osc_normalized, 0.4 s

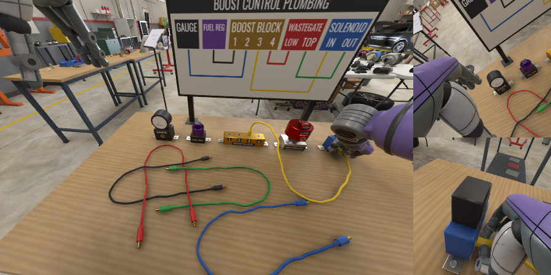R 609 -438 865, 37 -1 -93, -3 -100 0, 1, tips 14 36 105, 18 57 108, 6 45 62, -10 43 56. L 402 233 1181, 0 0 -100, -100 0 0, 96, tips 15 12 123, 21 -106 124, 4 -106 125, -13 -107 122. Base. Camera 194 9 1228, 78 8 -63, 10 -100 0

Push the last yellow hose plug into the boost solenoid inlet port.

[-0.040, 0.001, 0.005, 0.000, 0.000, 0.000, 0.92, -0.031, -0.121, 0.063, -0.026, 0.115, 0.070, 0.000, 0.000, 0.000, 0.000, 0.000, 0.000, 0.000, 0.000, 0.000, 0.000, 0.000, 0.000, -1.00, 0.000, 0.000, 0.000, 0.000, 0.000, 0.000, 0.000, 0.000, 0.000, 0.000, 0.000, 0.000, 0.002, -0.001, 0.001]
